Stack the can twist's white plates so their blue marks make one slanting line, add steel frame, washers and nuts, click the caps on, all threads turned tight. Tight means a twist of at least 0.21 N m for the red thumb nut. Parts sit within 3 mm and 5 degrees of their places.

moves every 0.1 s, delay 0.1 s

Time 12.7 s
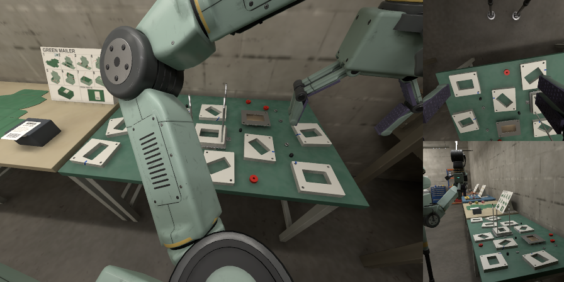C545 R553538303500600500404500528120e475521315

hold
R500497500
R500490500e500491500
R500483500e500482500
R500480500e499478500
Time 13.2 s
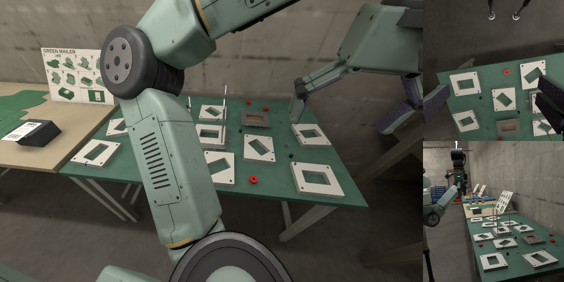C545 R553537303500600500404500528120e475522315

R500482500e499480500
R500488500e500488501
R500496500e500496501
hold
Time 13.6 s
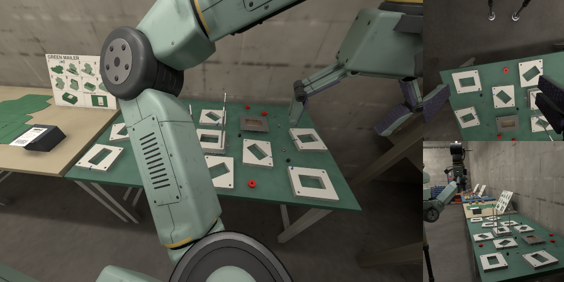C545 R553538303500600500404500528120e475521315

hold
hold
R493504502500496500460
R484510504500490500460
R470519508500481500460
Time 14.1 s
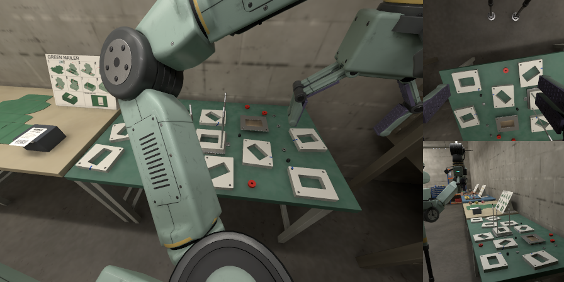C545 R552539303500600500403500526119e474522315

R459526512500473500460e452516480
R452530514500468500460e445519473
R450532514500466500460e446521468
R448533515500465500460e449523464
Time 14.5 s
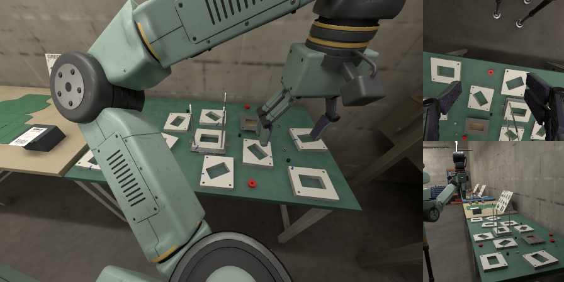C545 R536549308500600500400500491090e455528308

R448533515500466501468e454524461
R448533515500466501500e458522456
R449532514500467500500e464510443
R449532516500466500500e471506441
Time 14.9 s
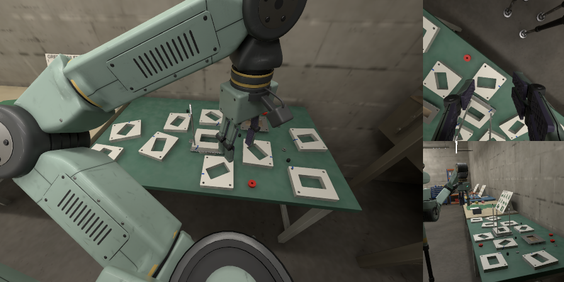C545 R514563314500600500418500443053e435538291

R450532518500465501500e478510452
R454533522500466501500e484513465
R457533526500466501500e489510473
R460532530501466500500
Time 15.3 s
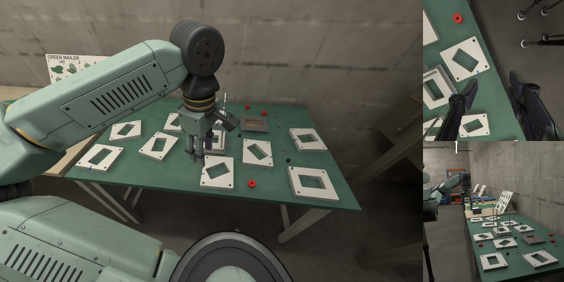C545 R493578322500600499456500410049e424543270

R462532534501466501500
R464533540501465501500
R467532542501466501500
R468533544501466501500e500509516
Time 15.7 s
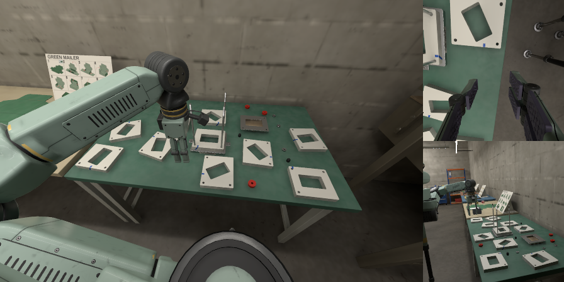C545 R477592336501600499505499400049e422546266

R469532545501466501500e500514521
R469533546501466501500
R469533545501466501500
R469533546501465501500
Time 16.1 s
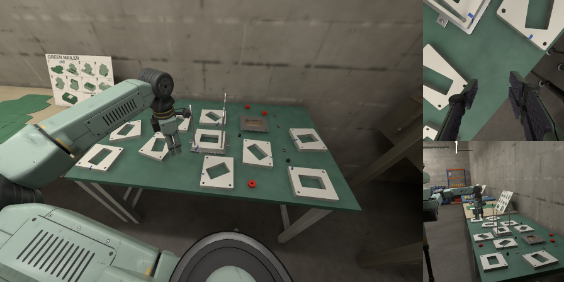C545 R463606354501600499552499415049e422551274

R470532545502467501500
R474532540502471501500
R479530532501476501500
R488524521501485501500
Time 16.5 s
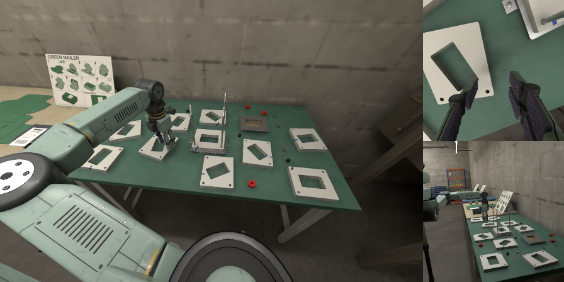C545 R450620371501600499586499449049e425557285

R496516510501494501500
R500507504
R501502502501500500500
hold
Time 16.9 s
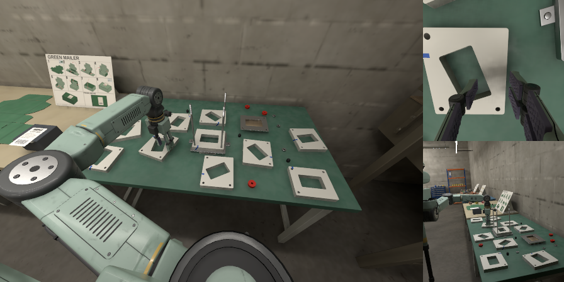C545 R447628377500600499592500462049e426561289

hold
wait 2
R500501500
R501504500
R501509500
